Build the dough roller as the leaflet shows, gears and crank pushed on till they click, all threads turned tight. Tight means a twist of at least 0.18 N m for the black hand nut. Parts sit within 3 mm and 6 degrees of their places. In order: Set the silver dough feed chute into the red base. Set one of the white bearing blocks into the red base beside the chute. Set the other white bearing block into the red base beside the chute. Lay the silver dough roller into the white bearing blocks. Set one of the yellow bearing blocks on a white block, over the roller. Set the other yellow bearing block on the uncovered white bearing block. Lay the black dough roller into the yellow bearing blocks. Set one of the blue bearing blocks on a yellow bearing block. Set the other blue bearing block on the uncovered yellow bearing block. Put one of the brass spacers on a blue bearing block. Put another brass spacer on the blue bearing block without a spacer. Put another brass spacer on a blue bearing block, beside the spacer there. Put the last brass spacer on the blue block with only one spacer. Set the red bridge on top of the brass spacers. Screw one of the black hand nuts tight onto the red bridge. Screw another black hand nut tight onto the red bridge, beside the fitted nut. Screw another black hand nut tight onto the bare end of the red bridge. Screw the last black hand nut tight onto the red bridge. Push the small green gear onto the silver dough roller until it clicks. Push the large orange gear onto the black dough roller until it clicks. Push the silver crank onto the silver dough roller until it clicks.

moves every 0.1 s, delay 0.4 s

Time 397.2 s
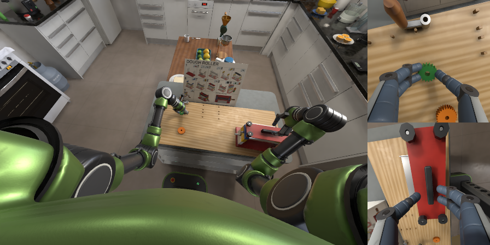C563 R618646316500600500482500402032t500475645i512524647m488524647e573653256 L496688367520595524585496448025t500520645i512479647m488478646e451652280 E508562

L555498467524532482500
L555498468524531482500
L555498468524530481500
L555498468523530481500
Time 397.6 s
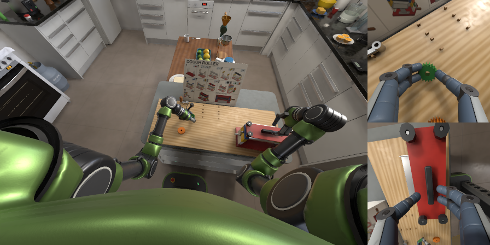C563 R618647316500600500482500402032t500475645i512524647m488524647e573653256 L515687357549580536557502418025t500520645i512479647m488478646e451655270 E508562

L553498469523529480500
L551498471524529479500
L547499473524529479500
L544499476524528478500
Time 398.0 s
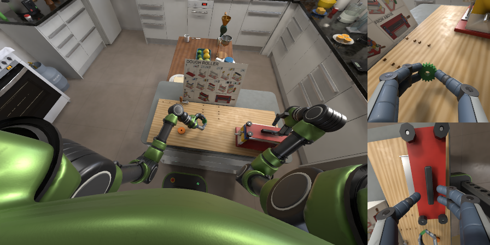C563 R618647316500600500482500402032t500475645i512524647m488524647e573653256 L535686346576557532526519405025t500520645i512479647m488478646e451655266 E508562

L538499479523527479500
L532499483521524480500
L523499487518520483500
L515499491513515487500
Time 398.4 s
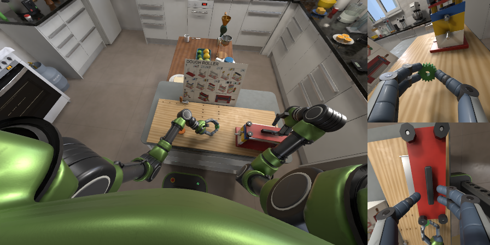C563 R618647316500600500482500402032t500475645i512524647m488524647e573653256 L553685336595529514501542409025t500520645i512479647m488478646e456654270 E508562

L507499494508509493500
hold
hold
hold
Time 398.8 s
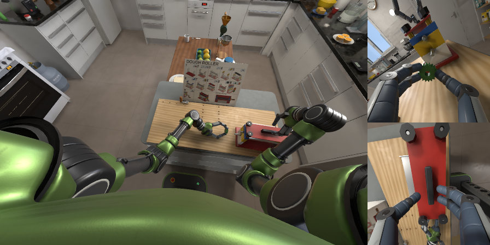C563 R618647316500600500482500402032t500475645i512524647m488524647e573653256 L565684329599505490489565425025t500520645i512479647m488478646e464650279 E508562

hold
hold
hold
hold
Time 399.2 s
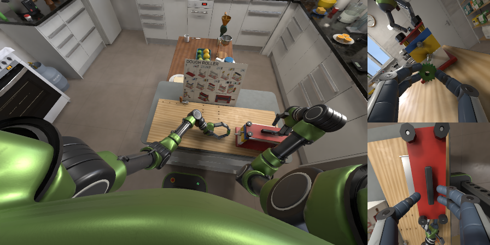C563 R618647316500600500482500402032t500475645i512524647m488524647e573653256 L567684327598500482487571430024t500520645i512479647m488478646e466649282 E508562

R499505499 L504495493500499499500
R500511499 L509492487499499498500
R500517498 L514492485499499498500
R501519498500501500500 L515494489
R501518499 L512497494
R501516499 L509499497
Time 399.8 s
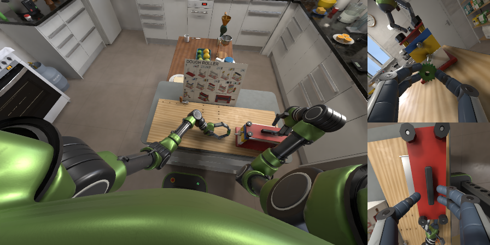C563 R618647316500600500482500402032t500475645i512524647m488524647e573653255 L568684327598500483488571430024t500520645i512479647m488478646e466649281 E508562

L508499498
R499504499 L507499498
L505499498
L502499498
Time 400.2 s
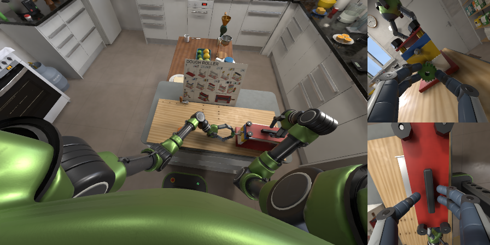C563 R618654316500600500481500402032t500475645i512524647m488524647e570654253 L573682323599498483489570430024t500520645i512479647m488478646e467649280 E508562

hold
hold
hold
Rt500505500i500494499m500495500 L505499498t500475488i500523491m500521492
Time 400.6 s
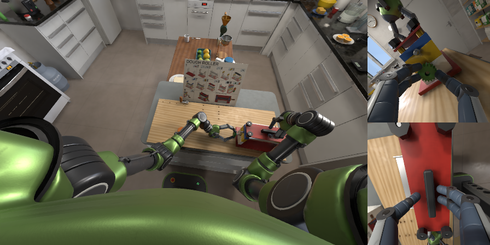C563 R619656316500600500481500402032t500475645i512524647m488524647e568654251 L576682323599498483489570429024t500520645i512479647m488478646e469649280 E508562

L511499497t500468482i500528487m500527488
Rt500505500i500494500m500495500 L515499496t500467482i500529487m500528488
Rt500505500i500495500m500495500 L514499496t500468483
Rt500505500i500495500m500495500 L509499497
Rt500505500i500499500m500495500 L504499498
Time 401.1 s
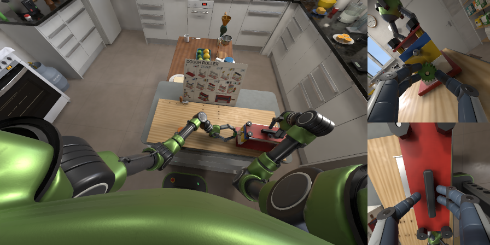C563 R619656316500600500481500402027t500477645i512522647m488522647e568654251 L577682323599498483489570429024t500520644i512479647m488478646e469649280 E508562

Rt500505500m500500499
Rt500505500m500501500 L500499500
Rt500505500 L503499499
R498499499t500506497i500493498m500493498 L506499498
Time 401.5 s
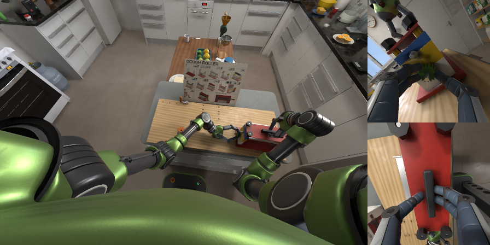C563 R618656316500600500481500402017t500484645i512517647m488517647e568654251 L581682322599498483489570430023t500519644i512479647m488478646e472647282 E508562

R497499499t500518490i500482493m500481493 L508499497
Rt500528481i500472487m500472487 L509499497
R496499500t500531479i500472486m500472486 L512499497
Ri500472486m500472486 L514499497
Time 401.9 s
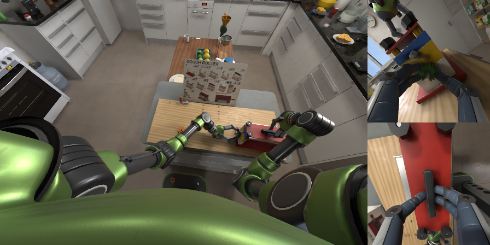C563 R619656316500600500481500402013t500488646i512518647m488519647e568654251 L582682322599498483489570429023t500519644i512479647m488478646e473647282 E508562

L516499497
R495498500 L518499496
Rt500531480
hold
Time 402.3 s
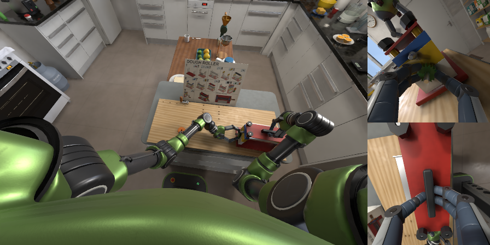C563 R619656316501600500481500402009t500489644i512516646m488516646e569655251 L584682321599498483489570429023t500519644i512479646m488479646e474646282 E508562

hold
hold
hold
R494498500 L514498496
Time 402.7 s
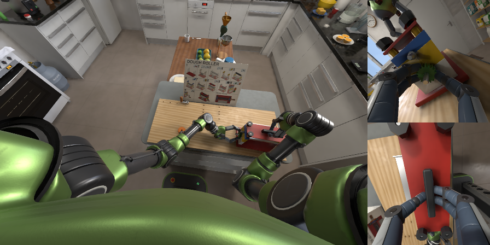C563 R619656316501600499481500402009t500489644i512516646m488516646e569655251 L585682321599498484490570429023t500518643i512478646m488478646e475646283 E508562

R495498500 L514498496
R495498499 L514498496
R496498499 L512498496
L505498497
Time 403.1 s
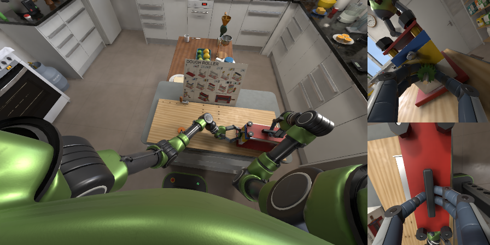C563 R619656316501600500481500402009t500489644i512516646m488515646e568654251 L585682321599498484490570429023t500518643i512478646m488478646e475646283 E508562

L498498499
L494498499
L492498500
L492498499
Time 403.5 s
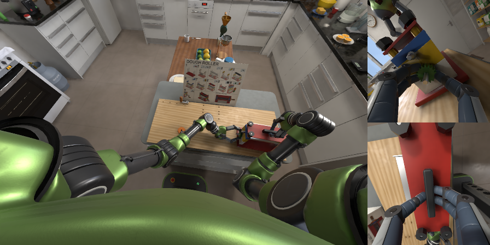C563 R620656316501600500481500402009t500489644i512516646m488515646e569654251 L586682321599498484490570429023t500517643i512477646m488478646e476646283 E508562

hold
hold
hold
hold
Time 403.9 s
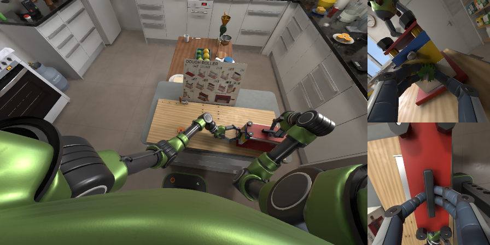C563 R619656316500600500481500402009t500489644i512516646m488515646e568654251 L583682321599498483489570429023t500518643i512478646m488478646e473646282 E508562

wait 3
Lt500483493i500516495m500515495
Lt500501500i500501500m500501500
Lt500501500i500499500m500499500
Lt500502500i500497500m500498500
Lt500503500i500497500m500497500
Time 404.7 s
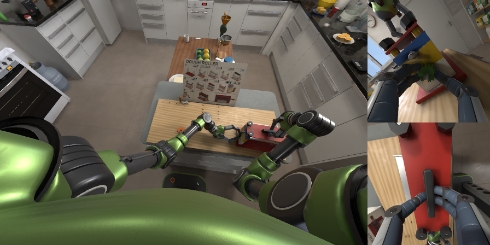C563 R619656316500600500481500402009t500489644i512516646m488516646e567654251 L582682321599498483489570429024t500519643i512477646m488478646e472647282 E508562

Lt500509501i500492500m500492500
Lt500518501i500486500m500483500
Lm500487500
Lt500510501m500492500
Lm500498500
hold
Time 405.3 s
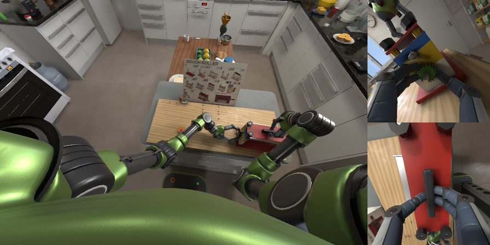C563 R619656316500600500481500402009t500489644i512516646m488515646e568654251 L582682321599498483489570430034t500524644i512473647m488473647e472647282 E508562

Lt500501500
L492499501
L480499502
L466498506503501500500
L454496511508504502500
